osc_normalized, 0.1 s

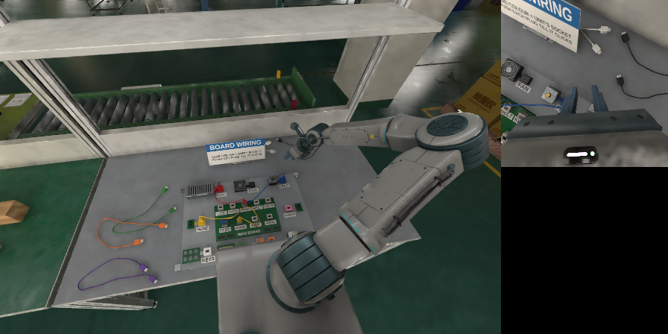R 553 -135 121, 38 25 -89, 57 -82 1, 26. Base. Camera -2 138 802, 60 -10 -79, -16 -99 0

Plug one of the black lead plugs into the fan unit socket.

[0.052, -0.121, -0.013, 0.045, -0.061, 0.024, 0.52, 0.000, 0.000, 0.000]
